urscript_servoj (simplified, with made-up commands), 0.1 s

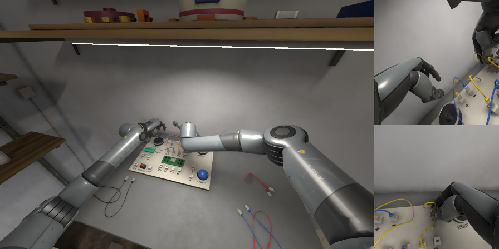R joints 83 29 -99 78 51 -63 137, 706 -5 927, 19 32 -93, 71 -70 -10, 0, tips 17 39 124, 24 55 125, 6 44 121, -14 43 56. L joints 34 37 -28 85 55 -32 -8, 746 162 980, 42 -27 -87, -73 47 -50, 11, tips 17 -27 124, 25 -65 125, 6 -44 75, -13 -40 66. Torso joints 702. Base. Head 0 36. Camera 138 0 1473, 81 0 -59, 0 -100 0
right: servoj([1.4412, 0.5142, -1.7299, 1.3636, 0.8849, -1.0948, 2.3944])
right: rq_move(255)
right: set_thumb([0.017, 0.039, 0.124])
right: set_index([0.024, 0.055, 0.125])
right: set_middle([0.006, 0.044, 0.121])
right: set_ring([-0.014, 0.043, 0.056])
left: servoj([0.5962, 0.6486, -0.4846, 1.4782, 0.9649, -0.5648, -0.1403])
left: rq_move(226)
left: set_thumb([0.017, -0.027, 0.124])
left: set_index([0.025, -0.065, 0.125])
left: set_middle([0.006, -0.044, 0.075])
left: set_ring([-0.013, -0.040, 0.066])
set_torso([0.702])
set_base([0.000, 0.000, 0.0000])
set_head([0.0017, 0.6287])

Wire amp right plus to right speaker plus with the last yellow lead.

right: servoj([1.4328, 0.5283, -1.7380, 1.3627, 0.8711, -1.0464, 2.3400])
right: set_thumb([0.021, 0.068, 0.110])
right: set_index([0.023, 0.039, 0.118])
right: set_middle([0.006, 0.040, 0.117])
right: set_ring([-0.013, 0.043, 0.056])
left: rq_move(225)
left: set_thumb([0.017, -0.026, 0.124])
left: set_ring([-0.013, -0.041, 0.066])
